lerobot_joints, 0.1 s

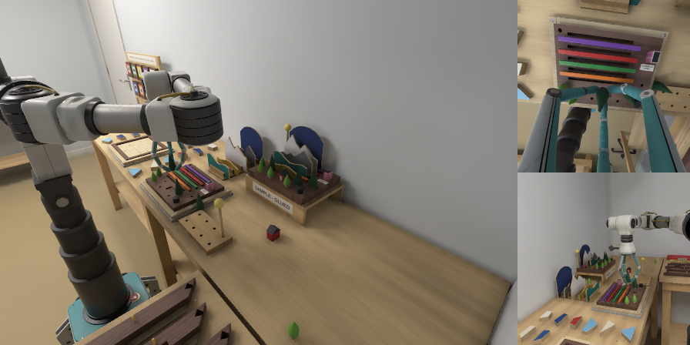R joints 91 53 -86 129 -88 93 10, 344 -143 114, 1 0 -100, -41 -91 0, 20, tips 0 -17 199, 13 7 199, -15 9 199. Torso joints 377. Base. Camera 31 -996 554, 56 67 -48, 76 -65 -2
{"j1.pos": 91.5, "j2.pos": 52.7, "j3.pos": -86.5, "j4.pos": 128.7, "j5.pos": -88.4, "j6.pos": 93.1, "j7.pos": 10.0, "grip.pos": 11, "thumb_x.pos": 0.0, "thumb_y.pos": -17.4, "thumb_z.pos": 198.5, "index_x.pos": 12.5, "index_y.pos": 7.0, "index_z.pos": 199.3, "middle_x.pos": -14.6, "middle_y.pos": 8.8, "middle_z.pos": 199.0, "t1.pos": 377.4, "forward.pos": 0.0, "left.pos": 0.0, "turn_left.pos": 0.0}

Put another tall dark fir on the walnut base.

{"j1.pos": 88.6, "j2.pos": 44.2, "j3.pos": -88.1, "j4.pos": 129.2, "j5.pos": -91.8, "j6.pos": 91.3, "j7.pos": 14.3, "grip.pos": 3, "thumb_x.pos": 0.0, "thumb_y.pos": -3.2, "thumb_z.pos": 194.3, "index_x.pos": -7.2, "index_y.pos": -4.6, "index_z.pos": 191.0, "middle_x.pos": 4.5, "middle_y.pos": -2.4, "middle_z.pos": 191.6, "t1.pos": 377.5, "forward.pos": 0.0, "left.pos": -0.2, "turn_left.pos": 0.0}
